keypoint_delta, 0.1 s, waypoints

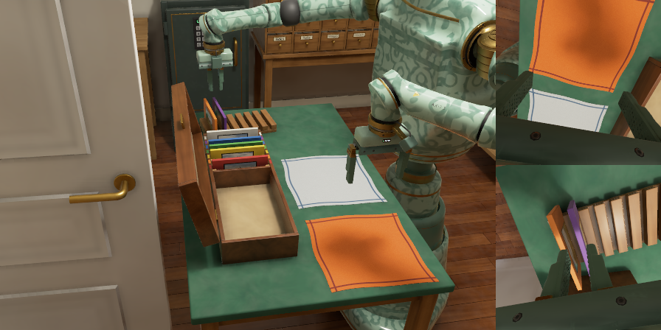R -105 683 1505, 1 100 -4, 97 0 23, 22. L 295 638 924, 0 100 1, -99 1 -17, 110. Base. Camera 1657, 0 55 83, 100 0 0

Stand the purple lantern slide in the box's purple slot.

R497499508500501500499501504 L500500500501499498500500501 B500500500
